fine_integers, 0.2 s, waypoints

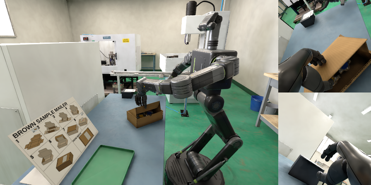R 442 -525 886, 89 -20 -41, 40 -9 91, 36, tips 15 22 124, 24 72 125, 6 72 125, -10 40 66, -21 39 59. L 460 -4 937, -11 9 -99, -19 98 11, 50, tips 18 -20 124, 21 -85 125, 4 -86 125, -13 -94 122, -28 -82 109. Base. Camera 565 980 1409, -7 -94 -34, -100 8 -2
44187,-52537,88630,16367,13104,8495,3550,1487,2160,12414,2359,7195,12497,608,7226,12500,-966,4010,6623,-2091,3946,5916,45980,-440,93689,3014,-30254,-1522,5008,1841,-2047,12378,2064,-8538,12527,407,-8572,12462,-1276,-9401,12209,-2762,-8171,10915,0,0,0

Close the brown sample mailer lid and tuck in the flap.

44173,-52536,88620,16341,13102,8572,3562,1501,2136,12417,2356,7198,12500,606,7246,12505,-971,4016,6670,-2067,3947,5918,44757,-1691,93398,5203,-29755,-1790,3008,1759,-4676,11657,2065,-6377,12274,410,-7633,12383,-1274,-8961,12208,-2761,-8248,10913,30,36,2
